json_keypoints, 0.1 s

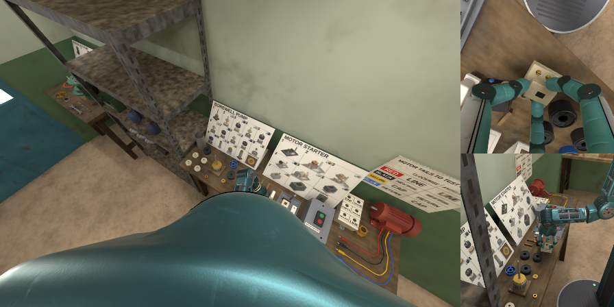R 354 -80 46, -1 0 -100, 25 97 0, 28, tips 0 -21 152, 20 11 152, -20 11 152. Base. Camera 97 11 912, 51 9 -85, 17 -99 0
{"arm": {"points": [354.4, -79.5, 166.1, 347.8, -102.5, 46.1, 359.8, -56.5, 46.0], "thumb": [0.0, -21.0, 151.6], "index": [19.6, 11.3, 151.8], "middle": [-19.6, 11.3, 151.9]}, "base": [0.0, 0.0, 0.000]}

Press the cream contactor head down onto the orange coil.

{"arm": {"points": [353.9, -108.7, 201.9, 349.1, -123.9, 81.9, 358.4, -93.6, 81.9], "thumb": [0.0, -7.4, 145.6], "index": [1.5, 0.8, 142.4], "middle": [-1.4, 0.8, 142.5]}, "base": [0.2, 0.0, 0.000]}
